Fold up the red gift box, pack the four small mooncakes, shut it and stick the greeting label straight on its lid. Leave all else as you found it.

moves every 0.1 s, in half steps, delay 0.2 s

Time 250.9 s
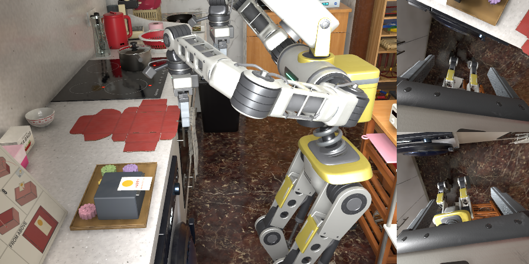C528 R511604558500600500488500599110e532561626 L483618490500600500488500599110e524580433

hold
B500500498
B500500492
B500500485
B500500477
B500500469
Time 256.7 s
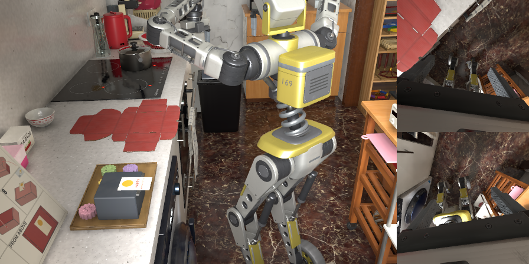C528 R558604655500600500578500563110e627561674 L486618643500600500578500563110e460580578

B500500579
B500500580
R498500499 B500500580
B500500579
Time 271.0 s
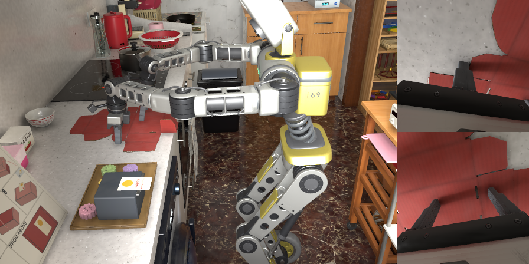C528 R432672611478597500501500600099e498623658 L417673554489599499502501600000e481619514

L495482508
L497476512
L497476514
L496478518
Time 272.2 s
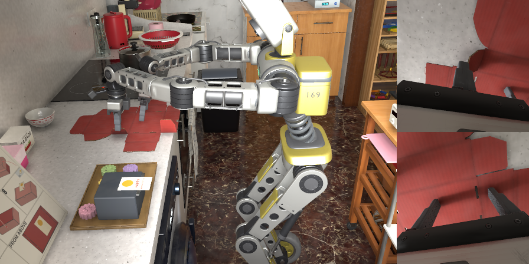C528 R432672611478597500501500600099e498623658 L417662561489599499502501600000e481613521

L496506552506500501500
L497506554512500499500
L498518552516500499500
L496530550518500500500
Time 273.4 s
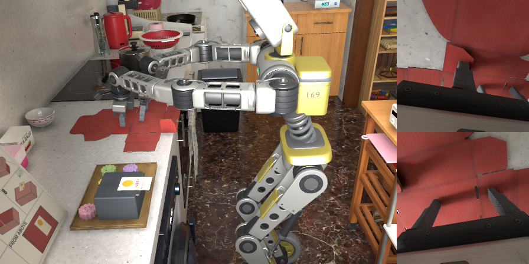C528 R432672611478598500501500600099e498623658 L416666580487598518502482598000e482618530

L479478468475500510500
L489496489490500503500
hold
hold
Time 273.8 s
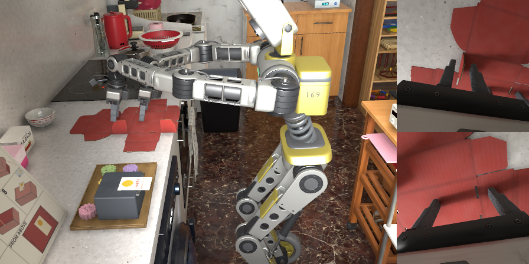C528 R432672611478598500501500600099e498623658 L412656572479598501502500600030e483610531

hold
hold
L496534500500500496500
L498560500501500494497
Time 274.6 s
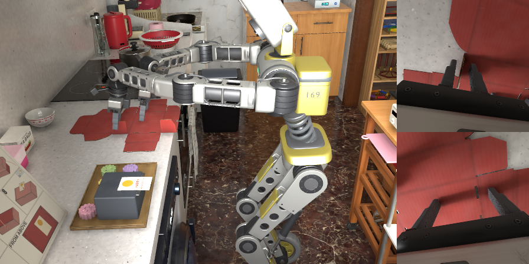C528 R432672611478598500501500600099e498623658 L413666572482598500502500600024e482615532

L496504500
L496504502500500500497
hold
L496504502500500500497
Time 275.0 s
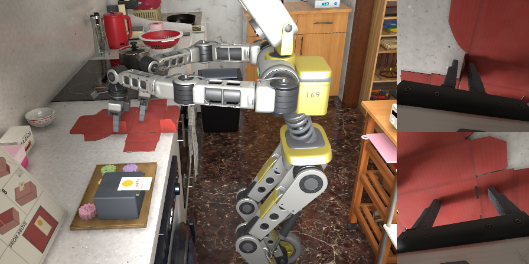C528 R432672611478598500501500600099e498623658 L413668572483598500502500600018e483616534

L496504500
L496504500500500500497
L496504500
L496504500500500498497
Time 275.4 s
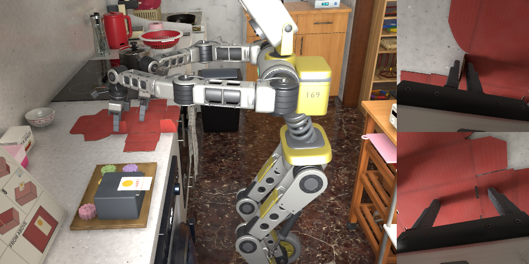C528 R432672611478598500501500600099e498623658 L413668572482598500503500600012e483616533

hold
L496504502500500500497
hold
hold
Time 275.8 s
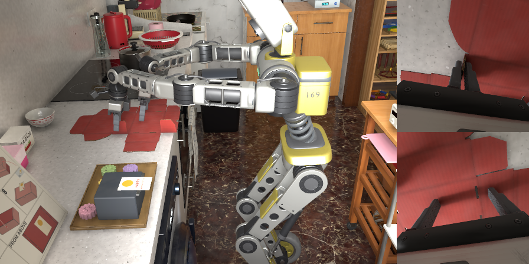C528 R432672611478598500501500600099e498623658 L413668572482598500503500600003e483616533

hold
L496506498500498498497
L498504498
L512494497499500494500
L528484498499500490506
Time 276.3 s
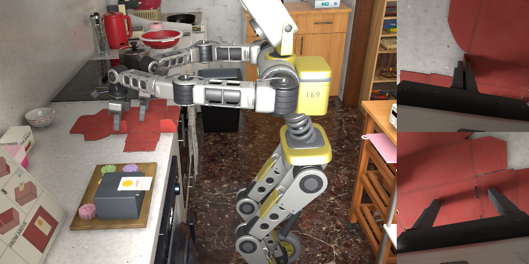C528 R432672611478598500501500600099e498623658 L413668572482598501502500600002e483616533

L542478502499502488500
L552478504501504488500
L552492506501502492506
L556504507501504492500
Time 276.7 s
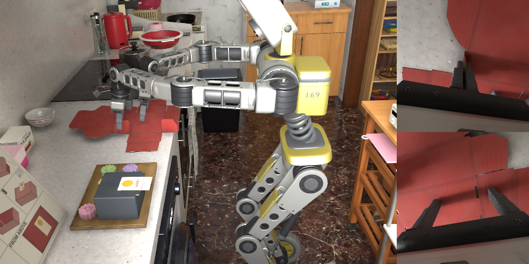C528 R433672610479598500499500600099e498623658 L417666571485599499501501600003e482615527

L554516507501504494500
L550530506501504494500
L544542506
L538554507499504492500
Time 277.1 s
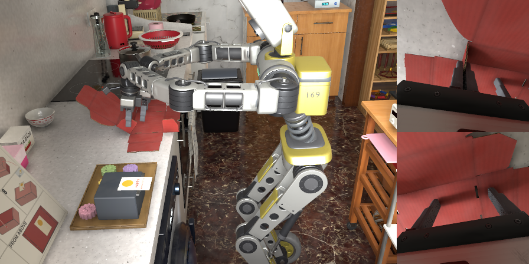C528 R433672610479598500498500600100e498623658 L426664571484599500500500600003e481614516

L522564506499504494500
L506568505
L498558504501504494506
hold
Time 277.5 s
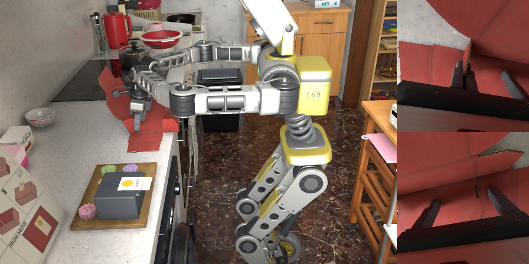C528 R433672610478598500498500600100e498623658 L433669571482598500501501600003e481616511

hold
hold
hold
hold
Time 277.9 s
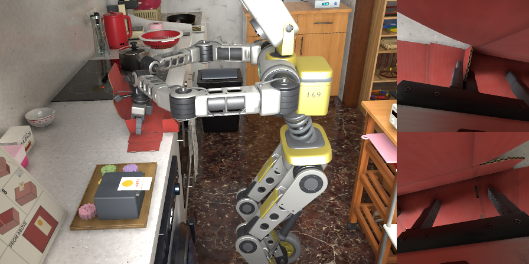C528 R433672610478597500499500600100e498623658 L433672571483599500501500600003e481618511

L494516503500498498500
L494500499500494496511
L490486501
L486474503500498496500
L480472502501500494500
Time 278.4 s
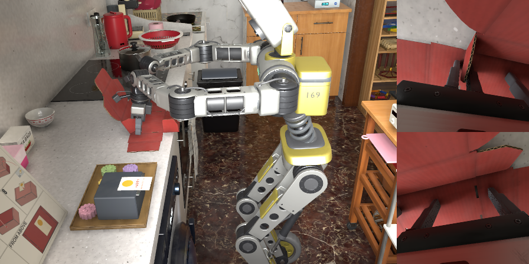C528 R433672610478598500499500600100e498623658 L433671571484599500499500600014e481618511

L470472501
L466476499498500498500
L468484499498500498500
L476494500
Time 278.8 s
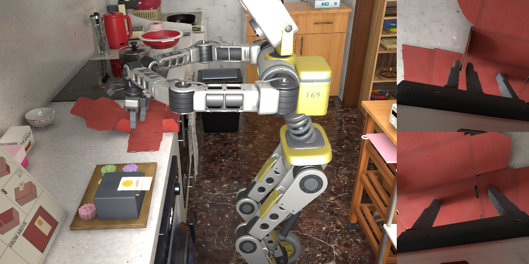C528 R433672610478598500499500600100e498623658 L428664571487599500498500600014e481614517

hold
hold
hold
L474508500
L456510500500500500496
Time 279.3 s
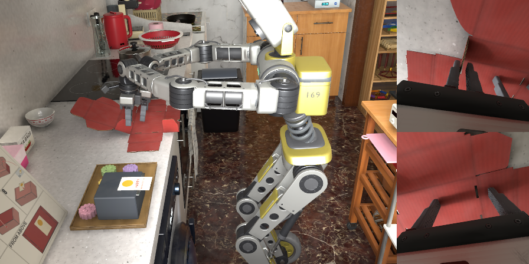C528 R433672610478598500499500600100e498623658 L425662571488599500499500600014e481613519

L468510501
L486508501500500500497
hold
L496504500500500498497
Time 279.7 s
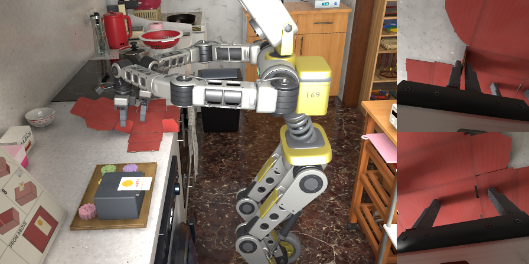C528 R433672610478598500499500600100e498623658 L420663571487599500499500600010e481613525

L496504500
hold
hold
L506502501
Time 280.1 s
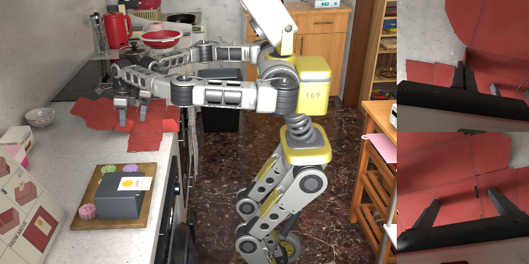C528 R433672610478598500499500600100e498623658 L420663571488599500499500600002e481614525

L518498500500500496505
L534498501
L546500502
L548508504499500494500
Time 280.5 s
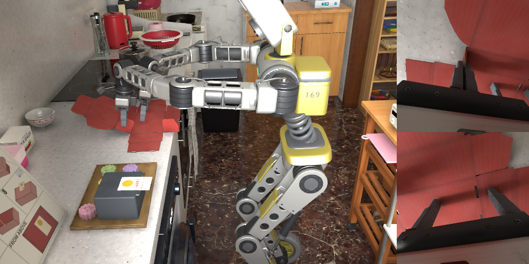C528 R433672610479598500498500600100e498623658 L421663571486599500498499600002e481613522

L548518504498500496500
L546526504
L540532503500502496500
L528528502
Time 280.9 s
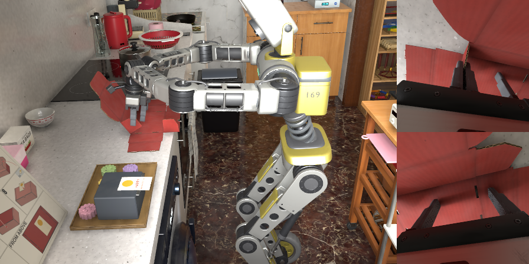C528 R433672610479598500498500600100e498623658 L430663571484599500497500600002e481613514

hold
hold
hold
L512524503
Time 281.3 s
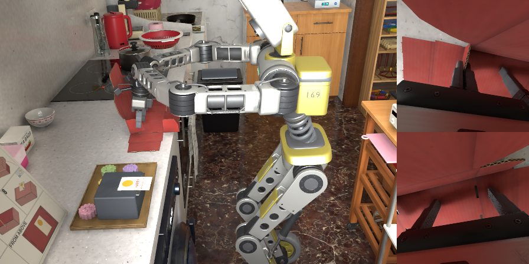C528 R433672610479598500498500600100e498623658 L434665571483599500498500600003e481614510

L518534504
L512546503
L498552502
L488556501498500496500
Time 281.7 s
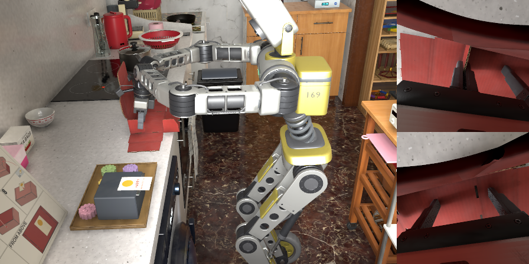C528 R433672610478598500498500600100e498623658 L436668571483599500498500600003e481616509

L484560501
L484554501500502498500
hold
hold
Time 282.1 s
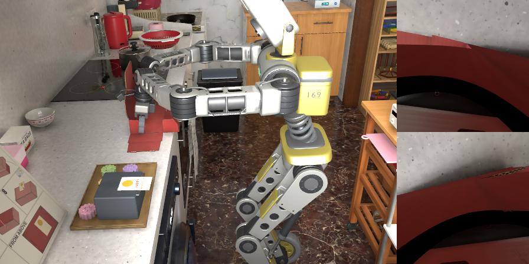C528 R433672610477597500499500600100e498623658 L436671571483599499497500600003e481617510

R504490504504500496493 L488544499500502498490
R516446499502494500462 L486546499
R545438488499488510500
R578468483499486516467 L494544497
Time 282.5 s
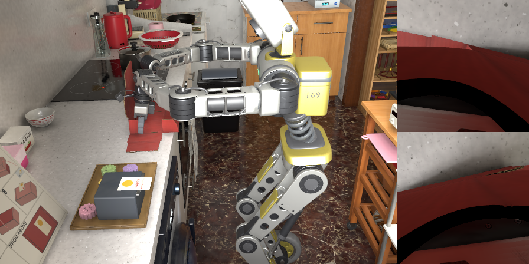C528 R435667610477597500497499600063e498621660 L435672571483599500498500600002e481618510

R596494482496482520500
R606502479494480524468
R609510475494478524500
R607520473494478524500
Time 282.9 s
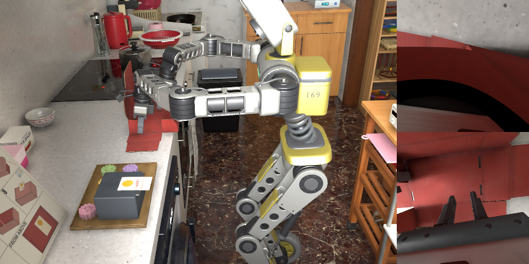C528 R453662607465593495485500599015e505620670 L435672571483599500498499600002e481618510

R593548474494478526500
R573576472494476526500
R530574475495482516500
R483552483
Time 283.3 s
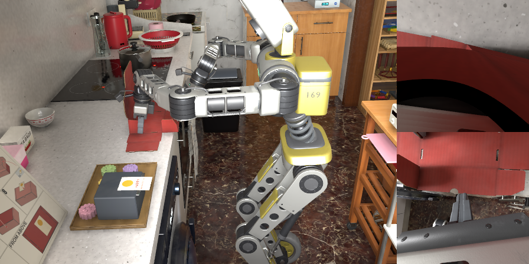C528 R475669601448584483469499595000e513625680 L435672571483599500498500600002e481618510

R465526491498498500500
R470504497
R480490500
R488486499
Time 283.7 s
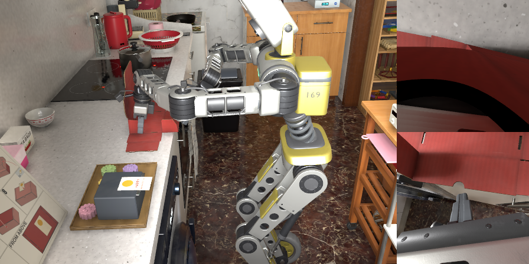C528 R474678597445581479463500593000e515632680 L435672571483599500498500600002e481618510

R490484499
R490478501
R484472501
R478468500
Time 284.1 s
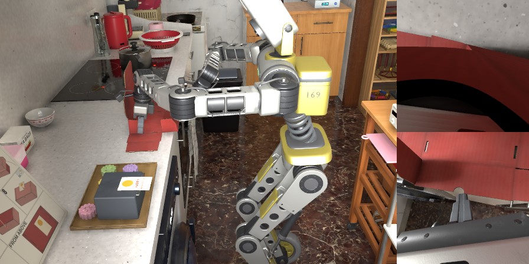C528 R472673597445581478463500593000e514629680 L435672571483599500498499600002e481618510

R472466500
R466468499
R460472499
R454480500
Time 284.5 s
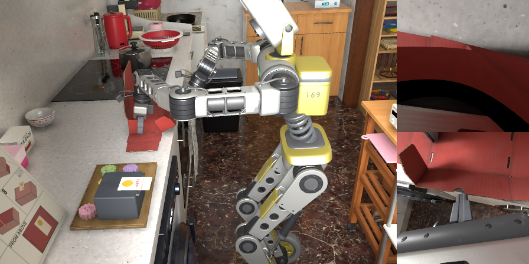C528 R470667598446581479463500593000e513627680 L435672571483599501498499600002e481618510

R450486500
R446488501
R458492500 L494538497499502510500
L492530497498502526500
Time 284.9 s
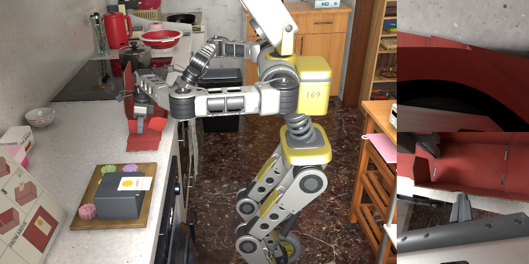C528 R462661597445581478463500593000e511624679 L435672571483599500498500600002e481618510

R490502501 L492526497497500538500
L492522497498502542500
L492522499499502540500
L492520499496502544500
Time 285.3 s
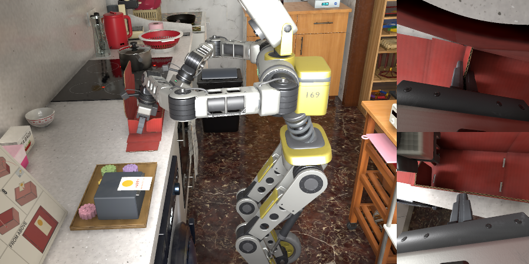C528 R458661597445581478463500593000e510623677 L434672571466594499497500600003e482617506

L492524501498502542500
L492528501498500544500
L494534501497500536500
hold
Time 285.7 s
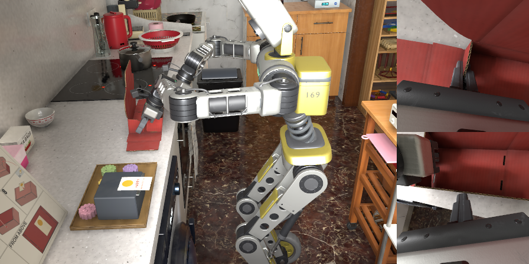C528 R458660597445581479463500593000e510623677 L432670571441580499498500600002e482616502

hold
hold
hold
R518502546503508494500
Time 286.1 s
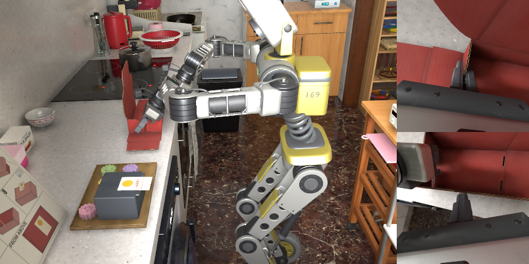C528 R458661597445581479463500593000e510623677 L431670571437578499498500600002e482616502

R536500591503518484500
R527502611504532472500
R501508610507540462500
R469518600509534461500
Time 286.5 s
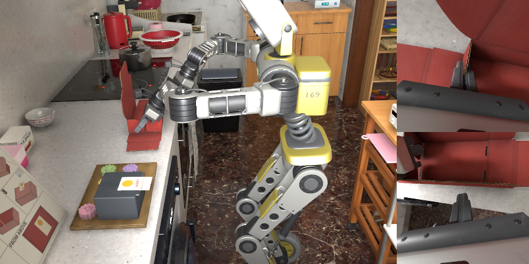C528 R463660610450585485473501596000e516622683 L431670571436577499498500600002e482616502

R447524584507522464500 L506540501497500510500
R440518549504510476500
R442506515
R447502491
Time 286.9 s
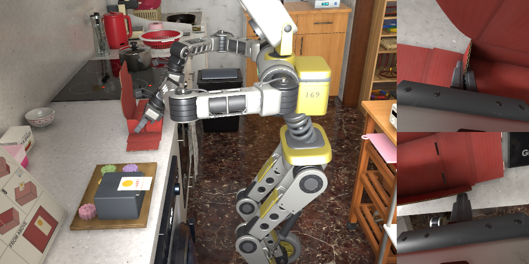C528 R456664630473596498494500600000e519620685 L431670571436577499499500600002e482616502

R448502479
R455502464
R464502455
R476502452
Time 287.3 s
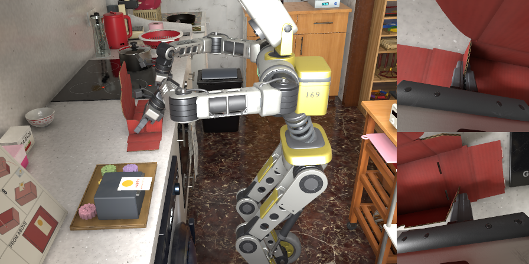C528 R445664628475597499494500600000e511620679 L431670571436577499498500600002e482616502

R488502453
R502502454
R512502455
R519502462
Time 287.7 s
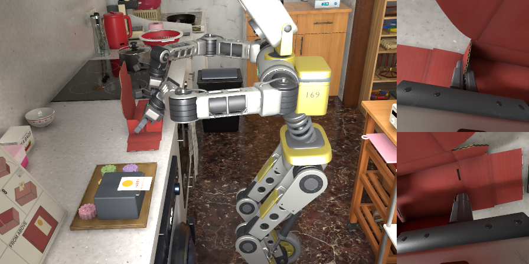C528 R441664617474597499495499600000e505619670 L431670571436577499498500600002e482616502

R525502470
R526502480
R519498492500500502500
R488472517499502512500
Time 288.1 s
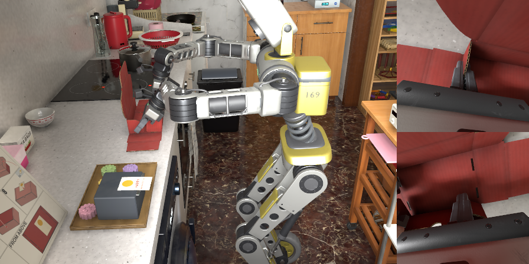C528 R446664609474596499494499600000e503619667 L431670571436577499499500600002e482616502

R454446544498502524500
R442460571498500528500
R442488591498498528500
R443504600498500528500
